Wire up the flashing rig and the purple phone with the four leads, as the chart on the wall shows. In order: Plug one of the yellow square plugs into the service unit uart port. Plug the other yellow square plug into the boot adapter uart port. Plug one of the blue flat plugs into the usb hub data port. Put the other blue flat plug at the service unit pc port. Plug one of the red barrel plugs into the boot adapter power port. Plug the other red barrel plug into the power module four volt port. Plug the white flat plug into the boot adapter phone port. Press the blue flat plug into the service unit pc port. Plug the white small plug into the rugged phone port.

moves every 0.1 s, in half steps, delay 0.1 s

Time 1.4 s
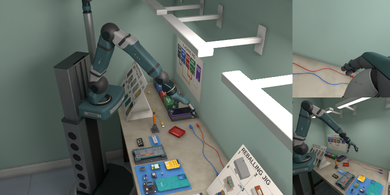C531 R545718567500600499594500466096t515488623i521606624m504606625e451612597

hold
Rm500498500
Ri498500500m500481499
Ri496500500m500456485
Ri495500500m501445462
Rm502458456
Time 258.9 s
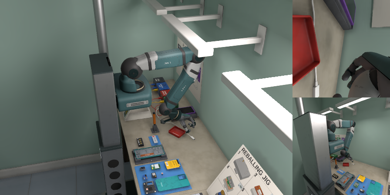C531 R565763579554572457561502579020t517523606i517571607m506544574e562643584

R509514477
R503504493500502498500
R500500498
hold
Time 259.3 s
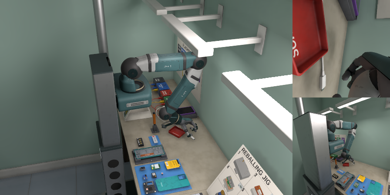C531 R566764576555570455563501578020t517523607i517571607m506544574e563646581

hold
hold
R500500500
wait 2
R498516500500498498500
R497532503
R497536503
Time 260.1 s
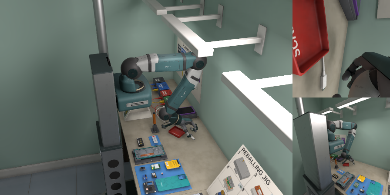C531 R566767576556570455562500578020t517523607i517571607m506544574e563651581

R496532501
R498526500
R500520500
R500512500
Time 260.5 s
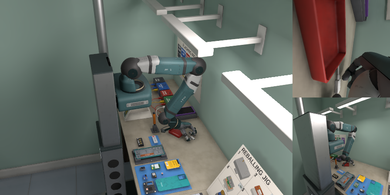C531 R565773576556570455562500578020t517523607i517571607m506544574e563656581

R498506500500500500500t501500500
hold
hold
Rt502505500i500496501
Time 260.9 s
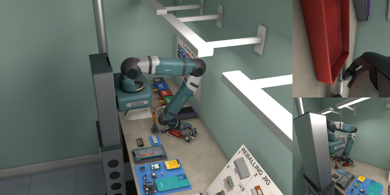C531 R565774576556569455562500578020t515523606i517571607m506544574e563657581

hold
hold
Ri500495500
Ri501495500
Rt501497500
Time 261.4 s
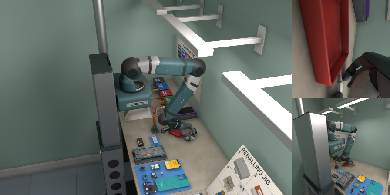C531 R565773577557569456562499578016t517526606i517569608m506544574e563657582

Ri501495500
hold
Rt500498501i501495500
Rt501503500i501496499m500500499
Rt501513496i502488494m500500497
Rt502521492i504480490
Rt503521491i504481490m500500497
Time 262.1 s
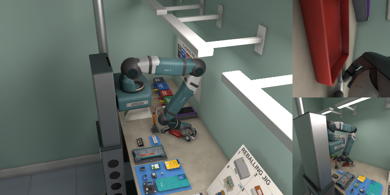C531 R565774576556570455562500578003t517534603i519560603m506544572e563657581

Rt503516493i503486494m500500497
Rt503517492i503485494m500500497
Ri503484492m500500497
Rt504518490i504482491m500500497
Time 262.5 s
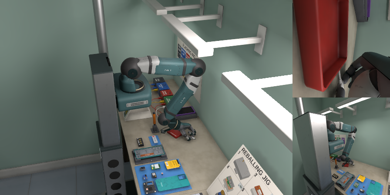C531 R565774576556570455562500578002t517536605i518560605m506544568e563657581

R502506500t504519489i504481490m500500497
hold
Rt504519488i504481489m500500497
hold
hold
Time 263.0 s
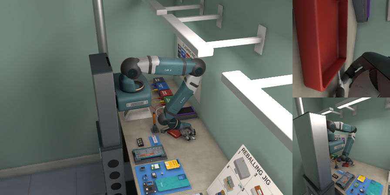C531 R565774576556570455562500578002t517536605i518560606m506544564e563657582

R508484508498496500500m500501499
R511462520498492500500
R506452544495482503500t503518488i504482490m500501499
R501454566491472506500t502515490i503486492m500501499
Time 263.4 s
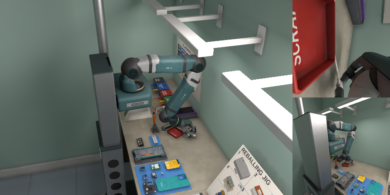C531 R566767582558570458556502583002t517535606i518559607m506545563e562648586

R496462579490468509500t502511493i502490494m500501498
R491470582490468511500t501508495i502492496
R482476582494470510500t501510493i502490494m501500500
R474482582499474506500t501513492i502488493m500500501
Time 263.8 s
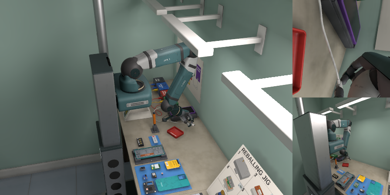C531 R565760599562571467535512593003t518535606i519559607m506546561e556635602

R464488582504478507500t502515491i503486492
R457494580506480509500t502517489i504484490
R452498575508482508500t502515491i503486492
R447498572508482508500t502517489i504485490
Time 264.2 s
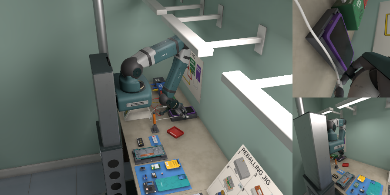C531 R555758618562576481518509598003t518535606i518559607m506546562e547631617

R439498566506482509500t502519487i504483488
R433498557504482509500t502517489i504485490
R430500541500480508500t502519487i504483488
R428504527499480504500t502520487i504482488
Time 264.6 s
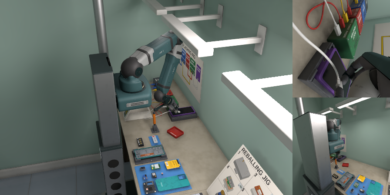C531 R542758629560580490505508600003t518535606i518559607m506546562e536630629

R431508514501478498500t502521487i504481488
R439512504504478491500t501517490i503484491m500500499
R450520497505478486500t501513493i502488494
R462526497504478483500t500511494i501490495
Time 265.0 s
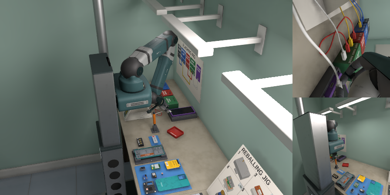C531 R529762631566575503487507599003t517535607i518558607m506546561e529640638

R482528500500482484500t501511494
R497528503497488488500m500500501
R501516504497494495500
hold
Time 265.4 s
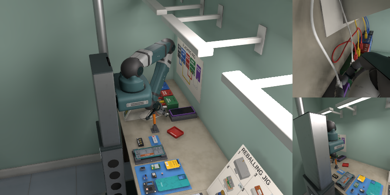C531 R528766631571570508480509598003t517535606i518558608m506546562e527649640

R500500500
R500500500500500500500
hold
R500500500
hold
R500500502
hold
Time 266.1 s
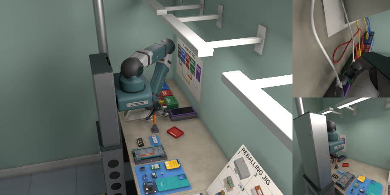C531 R528766631571570508480509598003t517535606i518558608m506546562e527649640

R500500500
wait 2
R502500501498500500500
R503500503
R505500505497500503500
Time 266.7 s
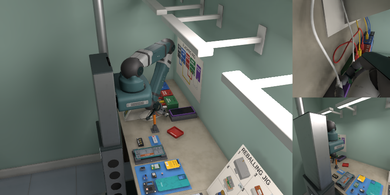C531 R528766632571570507480510597003t517535606i518558608m506546562e527648640

R505500505497500503500
hold
R500500500498500500500
R500500500
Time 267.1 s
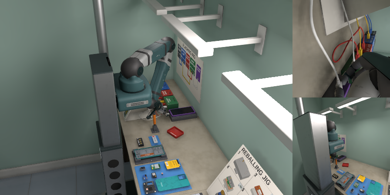C531 R529766632570571506480512597003t517535606i518558608m506546562e527646640

hold
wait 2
R502500501
R507500503500502500500
R509500502
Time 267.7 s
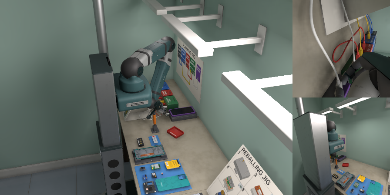C531 R529766633570571505480512597003t517535606i518558608m506546562e527646640

R509500502500502500500
R507500503t501513493i503488492
R509500504t501515492i503486491
R509502504500502500500t501517490i502484489
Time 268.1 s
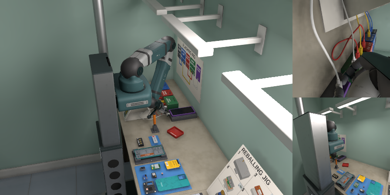C531 R530766633570571505481512597002t518535606i521558607m506546562e528645639

R510502506t502519489i500483489
R512502507t502521487i502481487
R510502508502502500500t503522486i503480486
R510502506m500499500
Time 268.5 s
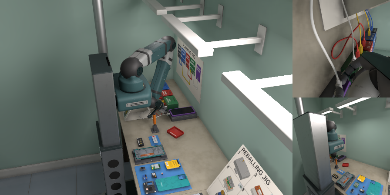C531 R531766633570571504482512598003t518534606i519558607m506546562e528645639

Rt502523486
hold
R503502503500500500500
R499502502500498500500
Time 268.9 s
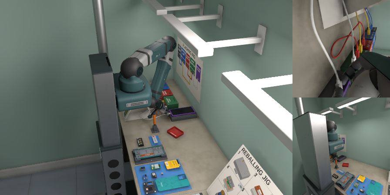C531 R532766633570571504482512598002t518534607i519558607m506545562e528645639

R494500501
R494500499500498500500
hold
hold
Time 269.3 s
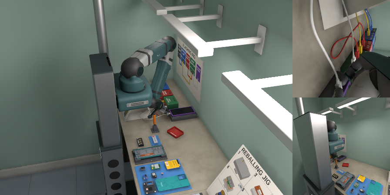C531 R531766633570571505481512598002t518534607i518558608m506545562e528645639

hold
hold
hold
hold
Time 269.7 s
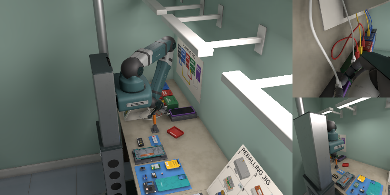C531 R531766633570571505481512598002t518534607i518557608m506545562e528645639

R502500500
R504500501500502500500
R507502503t502522486i505481486
R509502502500502500500t501520488i504483488
R509502502t501520487
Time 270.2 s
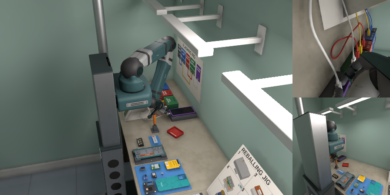C531 R531766633570571504482512598002t518534607i518558607m506545562e528645639

Rt502522485i504481486
Rt502523484
hold
hold
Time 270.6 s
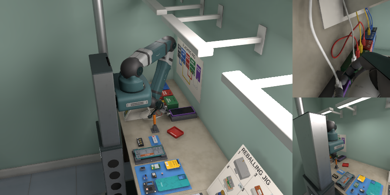C531 R532766633570571504482512598002t518534607i519558607m506545562e529645639

R502502501
R498502500
R498502500500498500500
hold
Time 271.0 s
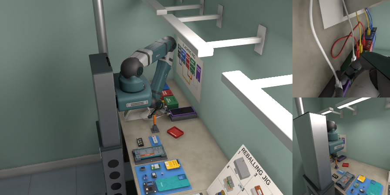C531 R532766633570571504482512598002t518534607i519558607m506545562e528645639

hold
R500500500t501513493i502489494
Rt500500499i500499500
R500500500t500498500i499502500
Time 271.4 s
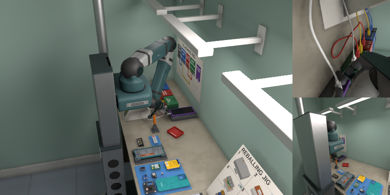C531 R532766633570571505482512598002t518534607i521557608m506545562e528645639

R500496500500502502500t500495501i498504499
R503476497501506504500t499489500i499512500m500499503
R507456494502510508500t498479503i497521503m500498507
R519456485500522516500t498486502i496518503m500499509
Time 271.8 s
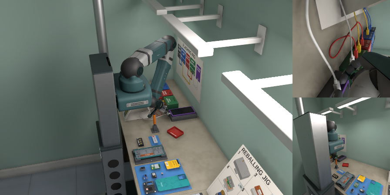C531 R532761633568573502485510598020t517522608i519569608m506544565e529639638

R537464475499534523500t499491501
R558468458501542522500t499498500m500501505
R574468439500546516500
R586472428501544506500m500500502
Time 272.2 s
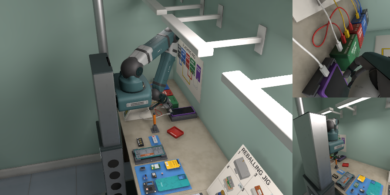C531 R540755625555582487509509599033t516514609i515580610m506544573e538623625

R590476421503540495500
R585482425508540492500m500500501
R578488430513540493500
R568494441513536495500
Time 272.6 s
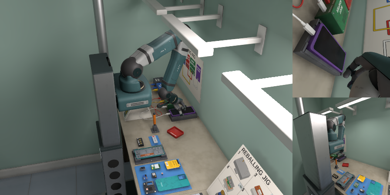C531 R560750607550583474543503590034t515514609i515580610m506544574e549619606

R554496452513530495500
R530498470507518496500
hold
hold
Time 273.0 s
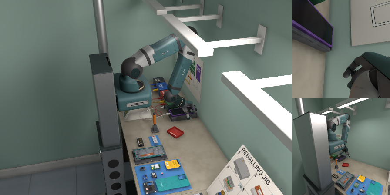C531 R567750601547584472555496583034t515514609i515580610m506544574e552619599

hold
R501500498
hold
hold
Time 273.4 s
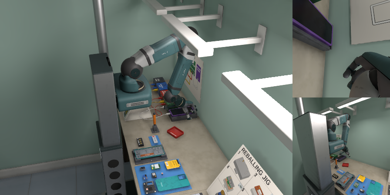C531 R568750601548583472555496583034t515514609i515580610m506544574e552620598

hold
hold
hold
hold
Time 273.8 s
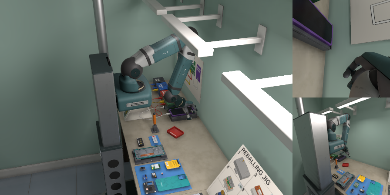C531 R568750601548583472555496583034t515514609i515580610m506544574e552620598

hold
hold
hold
hold
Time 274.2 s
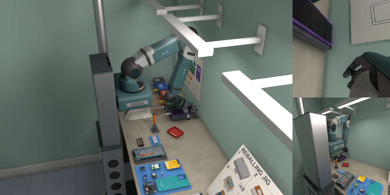C531 R568750601548583472555496583034t515514609i515580610m506544574e552620598

done
